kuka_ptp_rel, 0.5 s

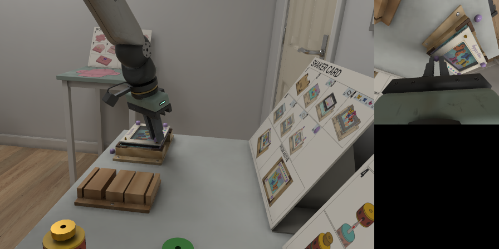R joints 48 38 12 105 -20 21 17, 496 -361 65, 25 -19 -95, 62 78 0, 13. Torso joints 469. Base. Camera -219 -504 342, 94 9 -32, 11 -99 5

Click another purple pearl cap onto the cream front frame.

PTP_REL {A1 -0.52, A2 1.18, A3 -0.71, A4 -0.07, A5 -0.26, A6 -1.13, A7 0.28}
GRIP(0.0)
